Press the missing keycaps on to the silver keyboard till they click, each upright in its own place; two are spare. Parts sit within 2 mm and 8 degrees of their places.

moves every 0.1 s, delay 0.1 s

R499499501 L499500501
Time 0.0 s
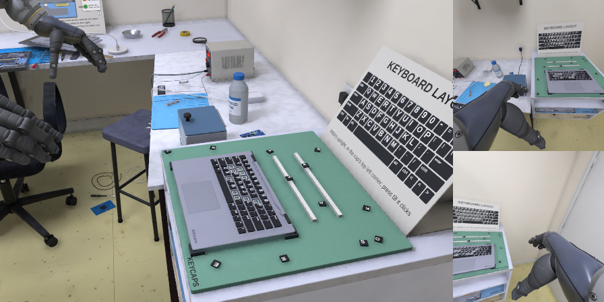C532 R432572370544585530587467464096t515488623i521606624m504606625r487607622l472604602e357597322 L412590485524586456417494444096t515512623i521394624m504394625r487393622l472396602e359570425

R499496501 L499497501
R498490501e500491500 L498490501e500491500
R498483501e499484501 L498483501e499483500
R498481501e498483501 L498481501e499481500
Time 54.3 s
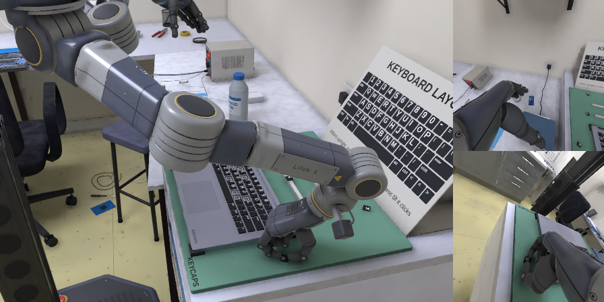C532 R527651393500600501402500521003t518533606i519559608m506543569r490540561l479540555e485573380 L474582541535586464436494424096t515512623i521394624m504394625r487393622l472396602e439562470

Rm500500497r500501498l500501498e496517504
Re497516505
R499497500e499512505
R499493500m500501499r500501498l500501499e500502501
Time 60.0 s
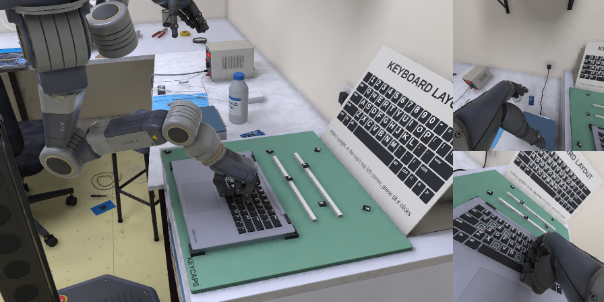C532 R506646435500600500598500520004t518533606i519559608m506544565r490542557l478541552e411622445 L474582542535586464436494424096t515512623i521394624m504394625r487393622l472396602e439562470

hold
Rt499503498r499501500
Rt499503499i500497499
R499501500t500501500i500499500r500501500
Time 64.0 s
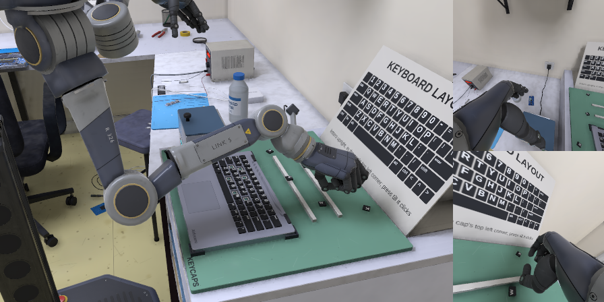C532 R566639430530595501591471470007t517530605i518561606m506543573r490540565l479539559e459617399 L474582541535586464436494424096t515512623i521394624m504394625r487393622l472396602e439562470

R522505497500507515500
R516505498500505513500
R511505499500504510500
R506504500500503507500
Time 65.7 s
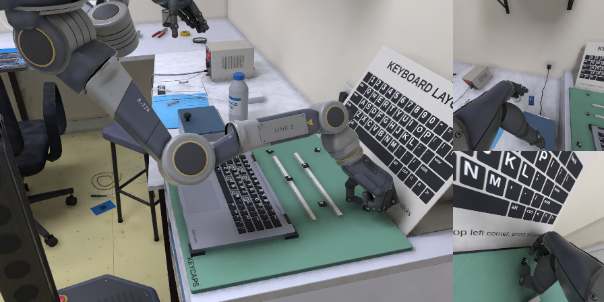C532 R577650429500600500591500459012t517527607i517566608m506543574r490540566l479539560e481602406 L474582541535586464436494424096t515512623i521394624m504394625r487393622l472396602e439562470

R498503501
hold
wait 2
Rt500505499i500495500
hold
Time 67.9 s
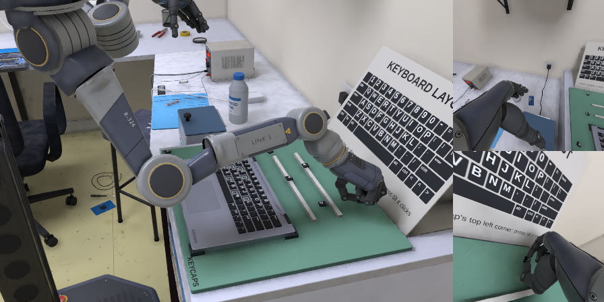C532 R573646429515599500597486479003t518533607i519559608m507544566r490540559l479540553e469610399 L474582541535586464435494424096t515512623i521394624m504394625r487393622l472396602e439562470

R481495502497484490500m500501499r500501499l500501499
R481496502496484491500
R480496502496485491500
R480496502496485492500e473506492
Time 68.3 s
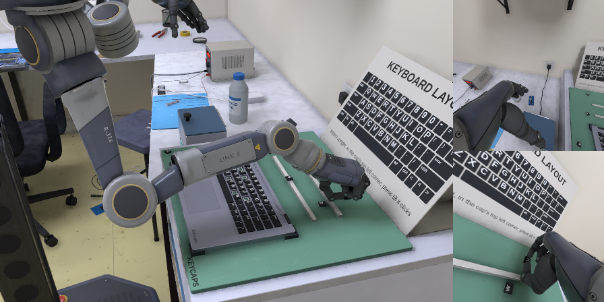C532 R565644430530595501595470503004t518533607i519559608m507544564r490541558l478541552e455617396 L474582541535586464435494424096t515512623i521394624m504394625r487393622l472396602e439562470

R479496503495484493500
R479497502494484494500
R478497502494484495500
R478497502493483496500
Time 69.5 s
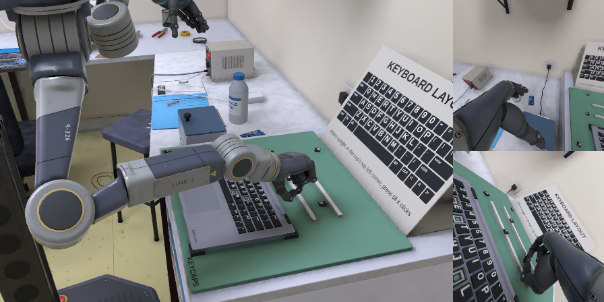C532 R539641432542591504560469574004t518533607i519559608m507545564r490542558l478541552e439600366 L474582541535586464435494424096t515512623i521394624m504394625r487393622l472396602e439562470

R480499503493484504500
R480499503493483505500
R481499502494483506500
R481500503495484507500
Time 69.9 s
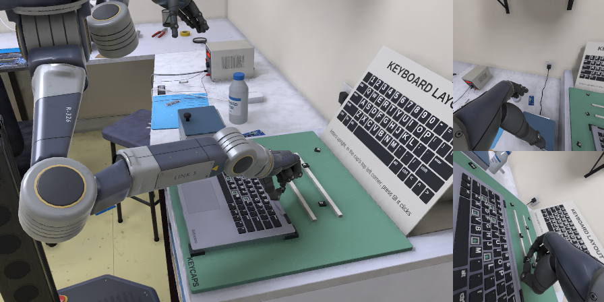C532 R530641433536593503541481589004t518533607i519559608m507545564r490542558l478541552e444586358 L474582541535586464436494424096t515512623i521394624m504394625r487393622l472396602e439562470

R482500503495485508500
R482500503495484508500
R483501502495484508500
R484502502496485509500
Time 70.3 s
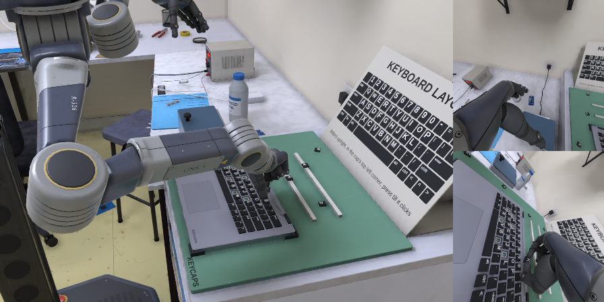C532 R522641434525597503519492598004t518533607i519559608m507545564r490542558l478541552e449581357 L474582541535586464436494424096t515512623i521394624m504394625r487393622l472396602e439562470

R485502502496485509500
R486503502497484509500
R487504503498485509500
R489504502498488508500
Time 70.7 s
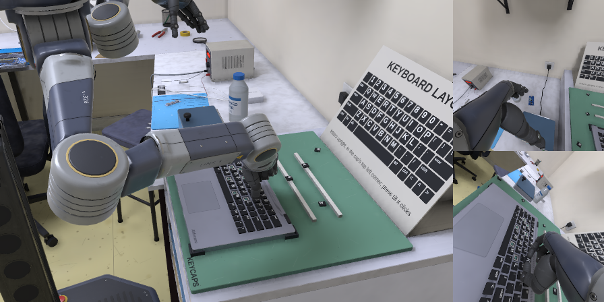C532 R515643435511599502496499600004t518533607i519559608m507545564r490542558l478541552e456579359 L474582541535586464436494424096t515512623i521394624m504394625r487393622l472396602e439562470

R492504501498490506500
R495504501499493504500
R497503501499496503500
R498502501
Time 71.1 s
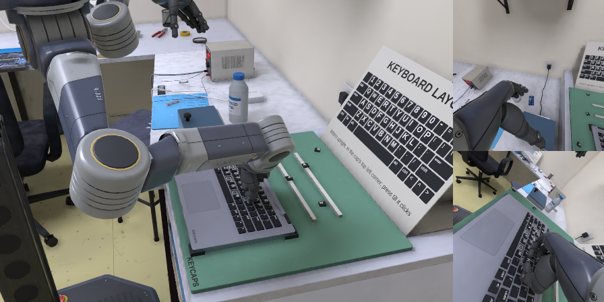C532 R512645435501600501480500598004t518533607i519559608m507545564r490542558l478541552e462579362 L474582541535586464436494424096t515512623i521394624m504394625r487393622l472396602e439562470

R499501500
Re502498500
hold
hold
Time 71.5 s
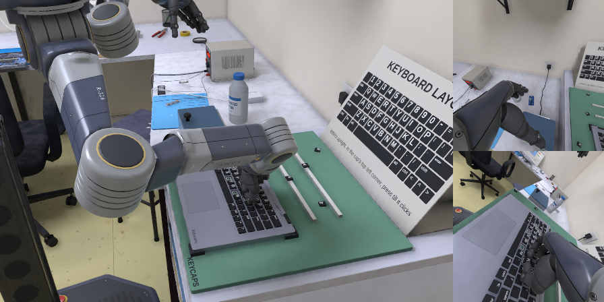C532 R511646435500600500479500598004t518533607i519559608m507545564r490542558l478541552e463579362 L474582541535586464436494424096t515512623i521394624m504394625r487393622l472396602e439562470

R498502501t500502499
R498505501500499500500t500501500i500498499
Rt500499500i500501500
R499499501501500500500t500498500i500502500
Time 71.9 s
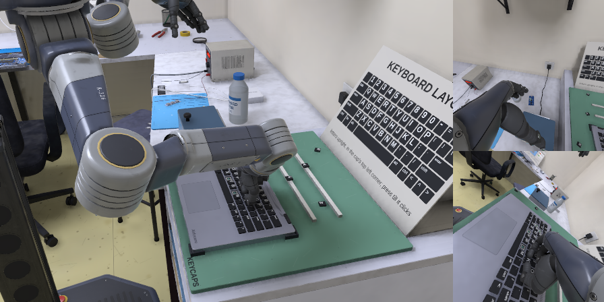C532 R511647435500600500478500598004t518533607i519559608m507545564r490542558l478541552e463579362 L474582541535586464436494424096t515512623i521394624m504394625r487393622l472396602e439562470

R498491503502500500500t500496501i500504500
R497484506505500501500t500492501i499510500m500499503r500500502l500499502
R496481512510500502500t498486501i498517499m500500506r500498503l501498503
R494483517515500503500t497484507i497522510m500500506r500499506l501498504e493512502
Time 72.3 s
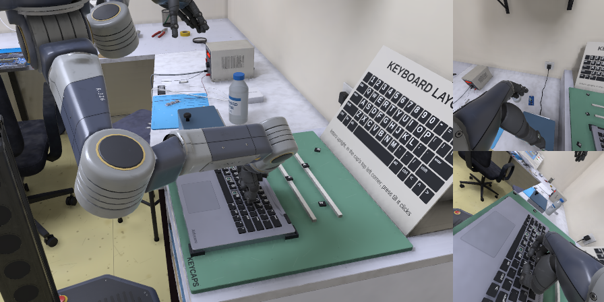C532 R511645436499600502478497598008t518530607i519562608m507545564r490542558l478541552e462579362 L474582541535586464436494424096t515512623i521394624m504394625r487393622l472396602e439562470

R494486517515500503500t498483514i498518516m500500506l501498503e494512503
R495491514511500502500t499486514m500499504r500500504l500499503
R497500508506500501500i500504506
R498507502i500502502r500500502l500500502
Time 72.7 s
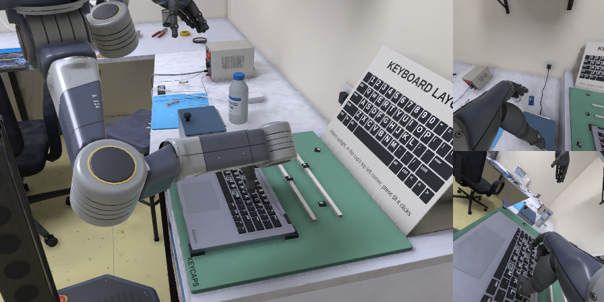C532 R509638444495597524479476595042t516508621i516587623m507544573r490540564l479539557e460584363 L474582541535586464436494424096t515512623i521394624m504394625r487393622l472396602e439562470

R499509500i499502501m500500501
R499509500l500500501
R498512501l500501501
R498515501t499498501
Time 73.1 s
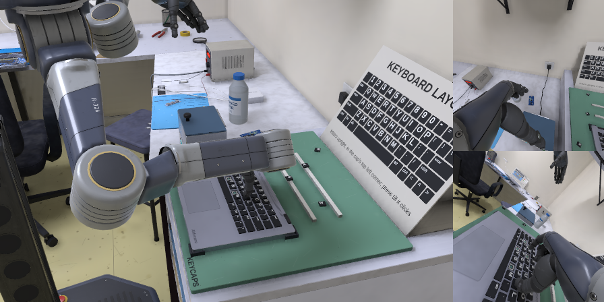C532 R509640445495597525479474594046t516505623i515590625m507543574r490540566l479539558e459586364 L474582541535586464436494424096t515512623i521394624m504394625r487393622l472396602e439562470

R499515501
hold
Rt499496501
Rt499495501
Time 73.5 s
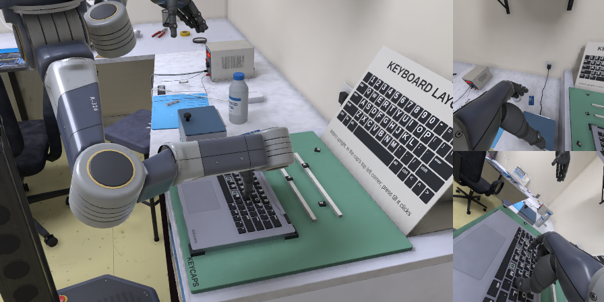C532 R509641444496597523479476595045t516507623i515590625m507543574r490540566l479539559e460586364 L473582541535586464435494424096t515512623i521394624m504394625r487393622l472396602e439562470

R499512501t499498499i500497495
R499505501t500504493i501488483
R499497501t500510483
R502490501503501497500i502491488e497498497
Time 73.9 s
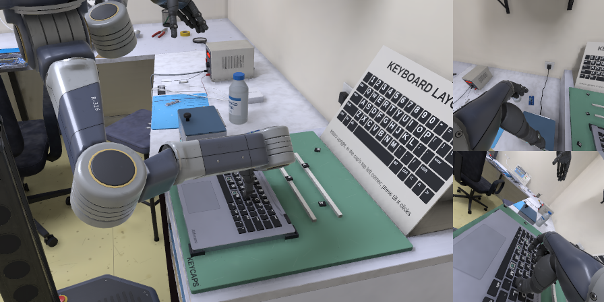C532 R509641444495597522479477595042t515506622i515583619m507543574r490540566l479539559e460586364 L474582542535586464436494424096t515512623i521394624m504394625r487393622l472396602e439562470

R504488500500501493500t500510490i501491497
R508490498497502490500t501509497
R516492496495503487500t501511499
R523495495493503486500t501505500i500499500
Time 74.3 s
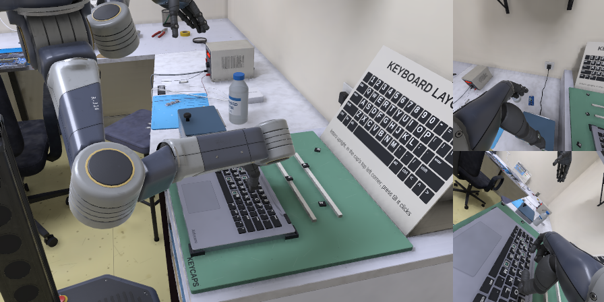C532 R511638444502597523478478595024t516518607i517572608m507543574r490540566l479539559e459584362 L474582541535586464436494424096t515512623i521394624m504394625r487393622l472396602e439562470

R528498494492503486500t500501499i501495498m500500499r500500499l500500499
R536500492493503489500t500496500i501497500m499500500r499500500l500499500e515491504
R541501490495502493500t500501500i500498500e521492509
R544503489496502498500t500502500i500498500r500500501l500500501e528493515
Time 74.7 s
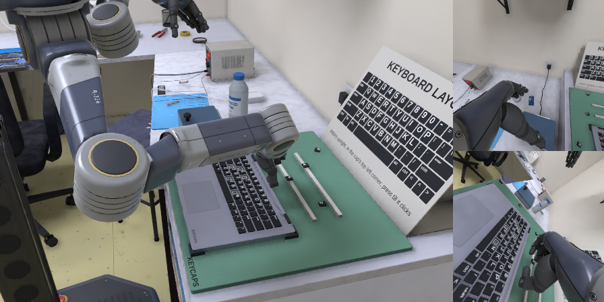C532 R526637440524597511480494598015t517525606i518566607m506543574r490540565l478539559e463580363 L474582541535586464436494424096t515512623i521394624m504394625r487393622l472396602e439562470

R544505490496502503500t501511497i502490496m500500498r500500498l501501498e534493522
R541507491495502509500t500502499i500498499m501500500r501500500l501500500e539492530
R536508492496502513500t500500501i499502501r500500501e542491537
R527508495497501513500
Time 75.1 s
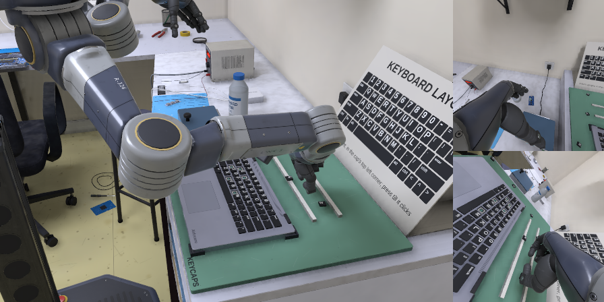C532 R545639435519598504483500599006t517531605i519560605m506543573r490540565l479539558e477577372 L474582541535586464436494424096t515512623i521394624m504394625r487393622l472396602e439562470

R518507496498501510500
R510506497499501507500
R504504498499501505500
R500502499
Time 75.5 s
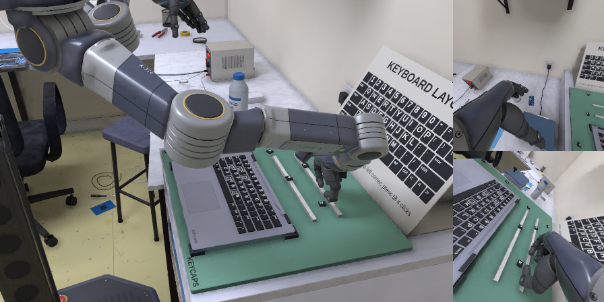C532 R554643434502600501484499599012t517528607i517566608m507543574r490540566l479539559e489575386 L474582542535586464436494424096t515512623i521394624m504394625r487393622l472396602e439562470

R499501500
hold
hold
hold
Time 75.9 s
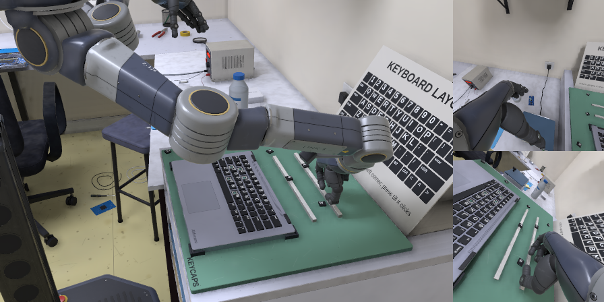C532 R555644433500600500485500599012t517528607i517566608m507543574r490540566l479539559e490575389 L474582541535586464436494424096t515512623i521394624m504394625r487393622l472396602e439562470

R498507501500503500500
R497515502500506500500
R498515502500505500500
R499510501
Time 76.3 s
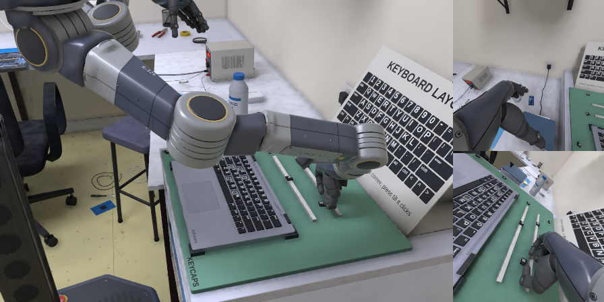C532 R554648434500600500490500599012t517528607i517566608m507543574r490540566l479539559e489577388 L474582541535586464436494424096t515512623i521394624m504394625r487393622l472396602e439562470

R498506500
R498503501
R498501500
hold
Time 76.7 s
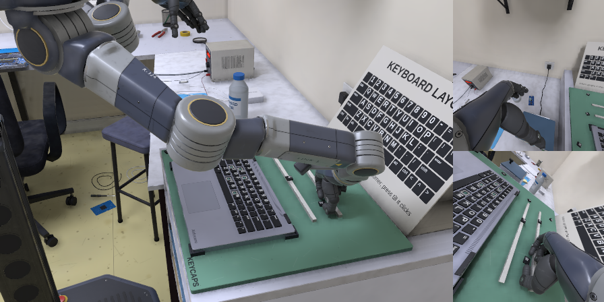C532 R554651434500600500491500600012t517528607i517566608m507543574r490540566l479539559e489579389 L474582541535586464436494424096t515512623i521394624m504394625r487393622l472396602e439562470

R499499500
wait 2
Rt500505499i500496500
Ri501495500
hold
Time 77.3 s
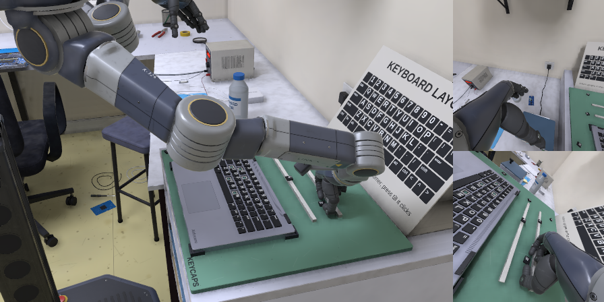C532 R554651434500600500491500600011t517528607i517565608m507543574r490540566l479539559e489579390 L474582541535586464436494424096t515512623i521394624m504394625r487393622l472396602e439562470

Ri501495500
Rt500501500i500495500
Rt500502500i500495500
Rt501499499i500499499r500500499
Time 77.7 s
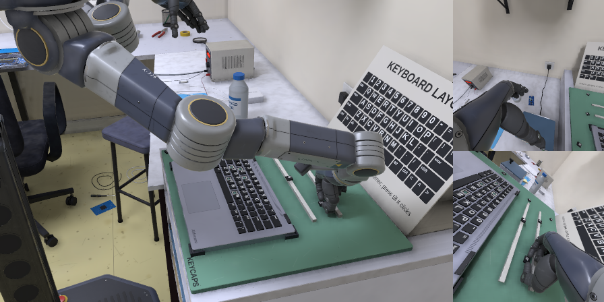C532 R555651434500600500491500600004t517532606i518559608m507543574r490540566l479539559e489579390 L474582541535586464436494424096t515512623i521394624m504394625r487393622l472396602e439562470

Rt501502498i501498498m500500498r500500498l500501498
R498499501t501503498m500500497r500500497l500500497
R498495501t500504499i500496499m500500497r500500497
R498492500i500495498m500500497r500500497l501500497
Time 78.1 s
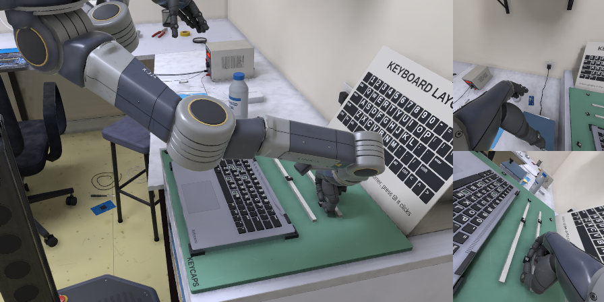C532 R554651434500600500491500600003t518533606i519559608m507543572r490540565l479539558e489579390 L474582541535586464436494424096t515512623i521394624m504394625r487393622l472396602e439562470

R497491501500502497500m500500497r500500497
R495491502500505494500m500500497r500500497l501501498
R491491504501508491500m500500497r500500497l500501498e480500471
R487491506502510489500
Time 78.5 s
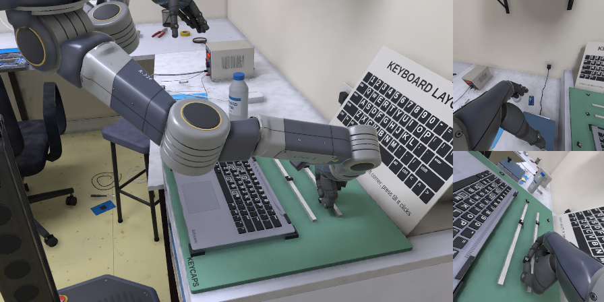C532 R554648434504600500494500600003t518533607i518559608m507543568r490540561l479539555e486579384 L474582542535586464436494424096t515512623i521394624m504394625r487393622l472396602e439562470

R484492508503512488500m500501497r500501498l500501498
R482493510505513488500
R481494511506514488500
R481494511506514489500r499501499e470506481
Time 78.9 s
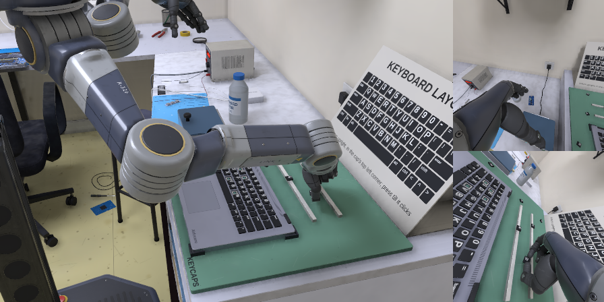C532 R549645437522598502512495599004t518533607i518559608m507544565r490541558l479541553e473581370 L474582541535586464435494424096t515512623i521394624m504394625r487393622l472396602e439562470

R480494512507514490500e473503484
R479495513508514492500
R477496514509515494500
R476496515510515497500
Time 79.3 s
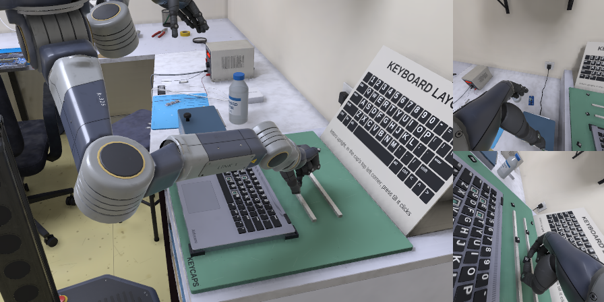C532 R541643442537593506531482593004t518533607i518559608m507544565r490541558l479541552e461583363 L474582541535586464436494424096t515512623i521394624m504394625r487393622l472396602e439562470

R476497516510515500500
R477497515510516502500
R478497514509517503500
R479498514508517504500e459545536
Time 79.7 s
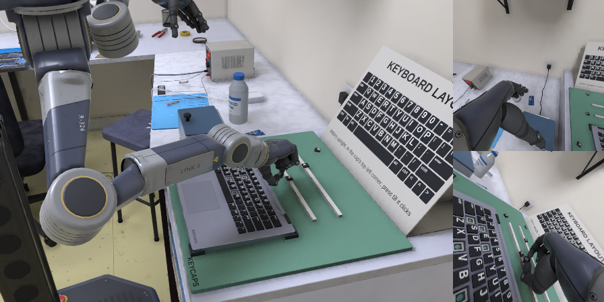C532 R531641449540591511552468579004t518533607i518559608m507544565r490541558l479541552e444599366 L474582541535586464435494424096t515512623i521394624m504394625r487393622l472396602e439562470

R480499514506516506500e472531531
R480499514505515509500e484520524
R481500513504515510500e493514520
R482501512503515511500e501511517
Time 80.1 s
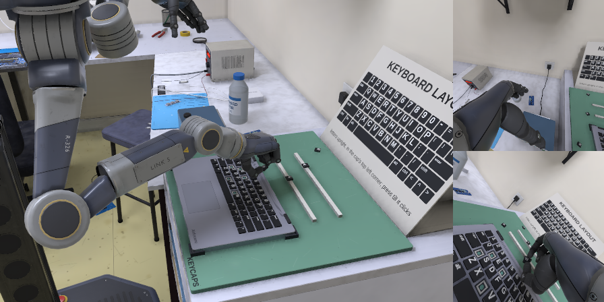C532 R523641454535593512570465563004t518533607i518559608m507544565r490541558l479541552e430614380 L474582542535586464436494424096t515512623i521394624m504394625r487393622l472396602e439562470

R483501512501514512500e509509515
R484502512500514513500e515508515
R485503512499514513500e519507517
R486504511497513512500e517510523
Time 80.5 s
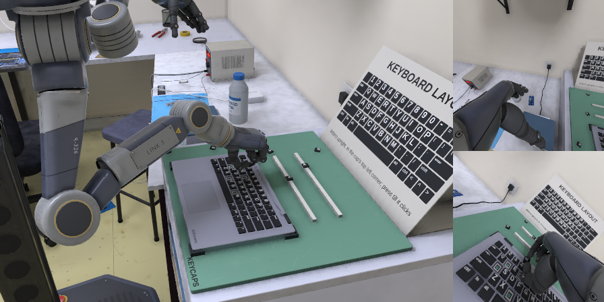C532 R514642460519598508589479542004t518533607i518559608m507544565r490541558l479541552e433618387 L474582541535586464436494424096t515512623i521394624m504394625r487393622l472396602e439562470

R489504509497512510500e509512529
R492505507497510508500
R494505504497507506500e499509525
R496505502498504504500e496507520
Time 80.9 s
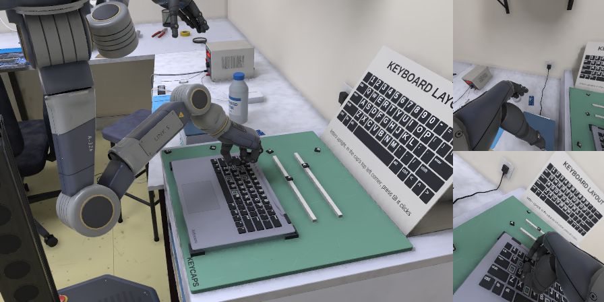C532 R510644463506600503596494526004t518533607i518559608m507544565r490541558l479541552e437622397 L474582542535586464436494424096t515512623i521394624m504394625r487393622l472396602e439562470

R498504501499502502500e496504512
R498502500
hold
R499500500t499503498r500501499
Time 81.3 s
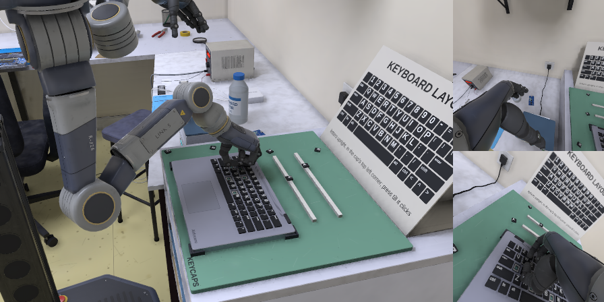C532 R509646464500600500598500521004t518533607i518559608m507544565r490541558l479541552e435624403 L474582542535586464436494424096t515512623i521394624m504394625r487393622l472396602e439562470

hold
hold
R499502499i501496498
R499504498500499500500t500501499i500499499
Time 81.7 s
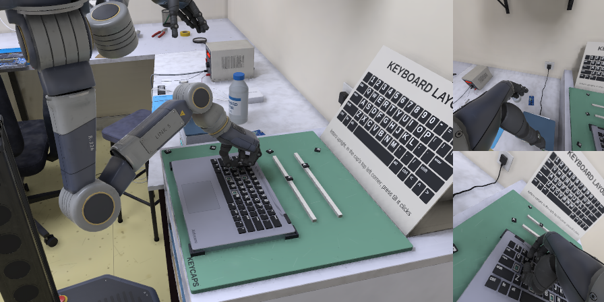C532 R509646464500600500598500521004t517533607i518559608m507544565r490542557l479541552e435624403 L474582542535586464436494424096t515512623i521394624m504394625r487393622l472396602e439562470

Rt500499500i500501500
R499499500t501497501i500502500
R501492501500500498500t500496501i499504500
R504484502501500495500t500491500i499510500m500499503r500499502l500499502
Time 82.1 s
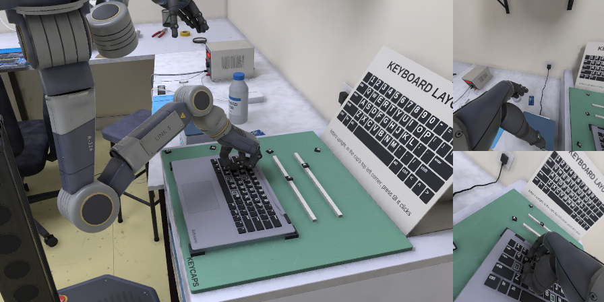C532 R509647464500600500598500522005t517532607i518560608m507544565r490542557l479541552e435624402 L474582541535586464436494424096t515512623i521394624m504394625r487393622l472396602e439562470

R510482504502500489500t498485501i498517499m500500506r500497503
R515483506503500485500t497484508i497522511m500499507r500499506l500499505
R515486505503500485500t498483515i498520516m499500506
R512490504503500488500t499487514r500500504
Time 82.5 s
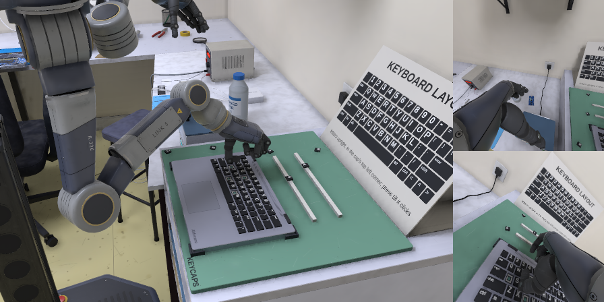C532 R514640465515599503596485522028t516517609i516577611m507544570r490540561l478540555e435624401 L474582542535586464436494424096t515512623i521394624m504394625r487393622l472396602e439562470

R506499502502500493500m500500502r500500502l500500502
R501507501m500500501r500500502
R499510500r500500502
R498510500t500499500l501500501
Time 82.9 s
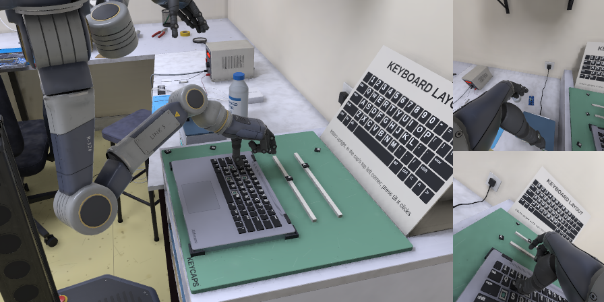C532 R518639466526596506594474521047t515504623i515589624m506543574r490540565l478540558e435623398 L474582542535586464436494424096t515512623i521394624m504394625r487393622l472396602e439562470

R499512500
R500515500
R501515500t500496501
Rt501494501
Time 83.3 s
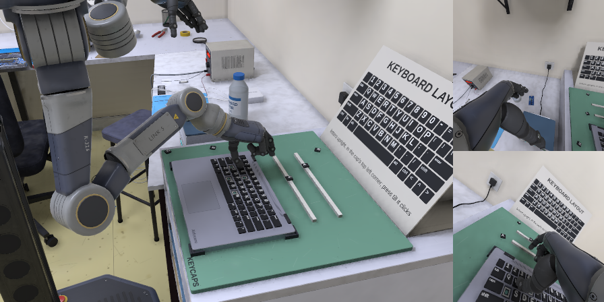C532 R517641467525596507594474521043t514508623i515589624m506543574r490540566l479540559e435622397 L473582541535586464435494424096t515512623i521394624m504394625r487393622l472396602e439562470

Rt501492501
Rt501491501
R503512500t501494499i500497496
R503505500t501502493i501488483
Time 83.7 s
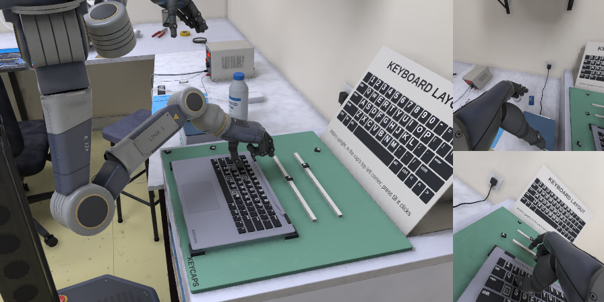C532 R517641466524597507594475521042t515509623i515589624m506543574r490540566l479540559e435623398 L473582542535586464436494424096t515512623i521394624m504394625r487393622l472396602e439562470

R504496501t501507484
R509488504502503496500t501509485i501491489
R512484507505506495500t500509490i501491497
R516488510506508495500t501509497i502490500e502506524
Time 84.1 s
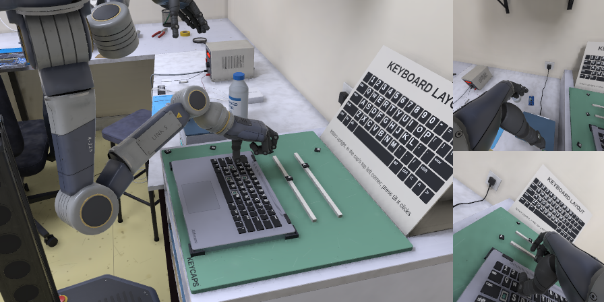C532 R520639467525597507595474519029t516516610i516577608m506543574r490540566l479540559e435624401 L474583542535586464436494424096t515512623i521394624m504394625r487393622l472396602e439562470

R520493512507509496500t501508499i501495500e518501512
R527497515507510498500e539493500
R536498519508512499500t500502499i500496498m500500499r500500499e556486499
R541499522507513500500t500499500i500498500m500500501r501500500e561482508
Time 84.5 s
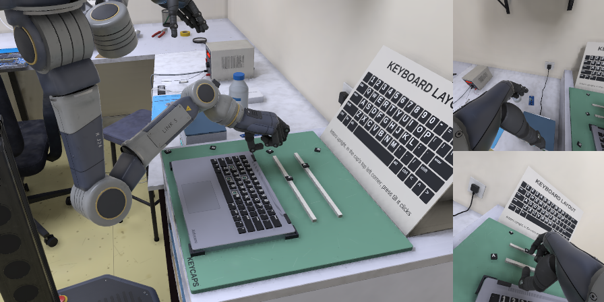C532 R529636472531594512595469504016t517525606i517569608m506543574r490540566l479540559e443624406 L474582542535586464436494424096t515512623i521394624m504394625r487393622l472396602e439562470

R542501524506514503500t500501500r500500501e559478519
R539503524503514506500t501504499i501496499m500501500r500500499e555475527
R534505521500512509500t500501500i500499500m500501500r499500500e548472531
R529506517498510512500t500504499i500496499m500500499r500500499
